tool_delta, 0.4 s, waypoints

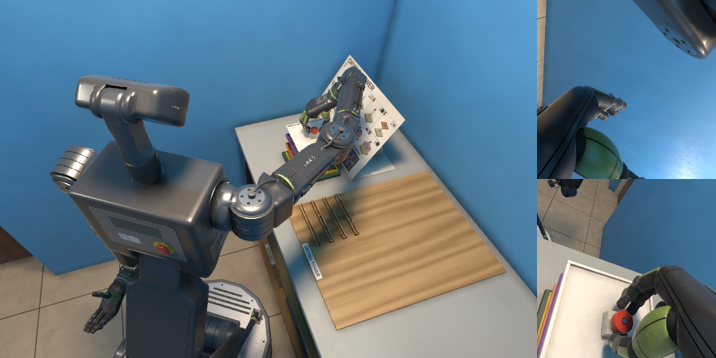R 154 858 942, 0 100 -1, -100 0 6, 30, tips 15 24 125, 24 69 125, 6 69 125, -10 41 66, -21 39 60. L -579 1153 402, -33 -75 -57, 8 -62 78, 96, tips 15 12 123, 21 -106 124, 4 -106 125, -13 -107 122, -28 -104 102. Base. Camera 1854, -1 77 64, 100 1 0

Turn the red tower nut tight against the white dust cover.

R500500501500500504488t500507500i500493500m500495500r500500500l499500500 L500500500 B500500500
